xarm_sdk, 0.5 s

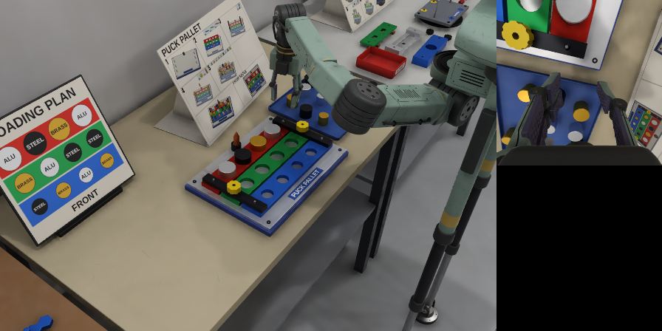R 640 141 95, 0 0 -100, 97 22 0, 52. Base. Camera -58 1260 985, 45 -61 -66, -80 -60 1
arm.set_servo_cartesian([640.5, 140.7, 94.6, -180.0, -0.2, 102.9])
arm.set_gripper_position(366)
base.move(0.0, 0.0, 0.0)

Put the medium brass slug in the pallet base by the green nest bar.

arm.set_servo_cartesian([666.2, 54.3, 82.7, -180.1, -0.2, 116.3])
base.move(0.0, 0.2, 0.0)
